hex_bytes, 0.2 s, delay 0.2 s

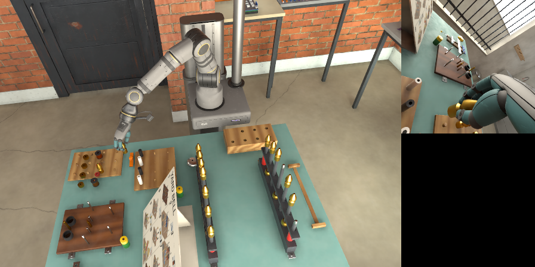R -359 913 795, -15 99 -3, -49 -10 -86, 7, tips 13 29 104, 20 49 105, 5 49 105. Base. Camera 1070, -4 73 68, 100 5 0

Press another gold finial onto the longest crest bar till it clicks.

9FD7DE6A27ED82772FFFF800800800800800800800800800800800800
